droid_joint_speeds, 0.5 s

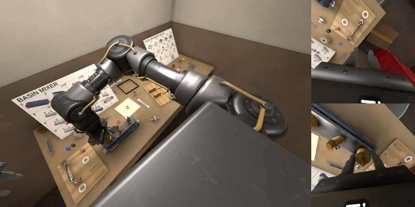R joints 94 -6 -108 100 -71 1 139, 419 27 98, 0 0 -100, -83 55 0, 47. L joints 124 45 -121 134 -70 12 -150, 401 300 232, 0 0 -100, -57 82 0, 31. Torso joints 756. Base. Camera 107 -48 645, 47 -40 -79, -65 -76 0

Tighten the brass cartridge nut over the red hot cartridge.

[0.18, -0.06, -0.24, 0.05, 0.30, 0.10, -2.12, 0.57, 0.00, 0.00, 0.00, 0.00, 0.00, 0.00, 0.00, 0.72, 0.000, 0.000, 0.000, 0.000]
